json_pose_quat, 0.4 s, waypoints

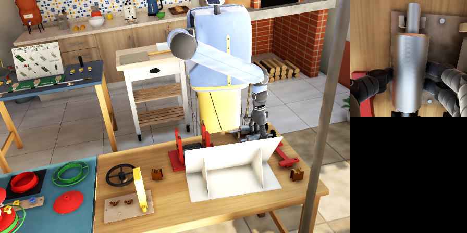R 527 179 43, 1 0 -100, -97 -26 -1, 42, tips 0 -32 176, 15 32 178, -15 32 178. Base. Camera 1887 -82 1039, -85 -11 -52, -7 99 -11
{"arm": {"position": [0.527, 0.179, 0.043], "rotation": [0.004, -0.792, 0.610, -0.002], "gripper": 0.042, "thumb": [0.000, -0.032, 0.176], "index": [0.015, 0.032, 0.178], "middle": [-0.015, 0.032, 0.178]}, "base": [0.000, 0.000, 0.000]}

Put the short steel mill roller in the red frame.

{"arm": {"position": [0.527, 0.177, 0.087], "gripper": 0.027, "thumb": [0.000, -0.002, 0.164], "index": [0.015, 0.008, 0.170], "middle": [-0.015, 0.008, 0.170]}}
